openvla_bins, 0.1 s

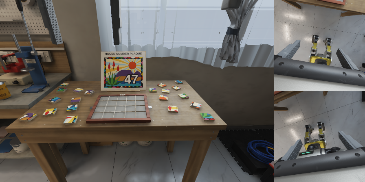R 167 -103 133, 0 88 47, 100 3 -5, 110. L -99 -104 240, 0 88 47, 100 3 -5, 110. Base. Head 3 28. Camera 424, 0 -88 -47

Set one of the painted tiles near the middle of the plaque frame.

128 128 128 128 128 128 255 127 128 128 128 128 128 255 138 129 137 128 128
